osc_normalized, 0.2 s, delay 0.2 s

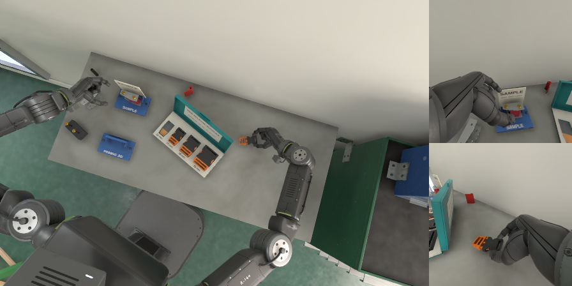R 610 -141 886, -40 50 -77, 78 63 1, 16, tips 13 20 104, 13 58 105, 5 38 53, -8 36 47, -18 35 43. L 433 352 1021, 29 -51 -81, -87 -50 0, 34, tips 13 -7 104, 13 -71 105, 5 -36 62, -8 -33 56, -18 -32 51. Base. Camera 370 -91 1911, 14 7 -99, 56 -83 2

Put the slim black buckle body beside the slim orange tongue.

[-0.010, -0.036, -0.052, -0.041, -0.033, 0.021, 0.98, 0.000, -0.008, 0.003, -0.002, 0.009, 0.004, 0.000, 0.000, 0.000, 0.000, 0.000, 0.000, 0.000, 0.000, 0.000, 0.000, 0.000, 0.000, 0.000, 0.000, 0.000, 0.17, 0.000, 0.000, 0.000, 0.000, 0.000, 0.000, 0.000, 0.000, 0.000, 0.000, 0.000, 0.000, 0.000, 0.000, 0.000, 0.000, 0.000, 0.000]
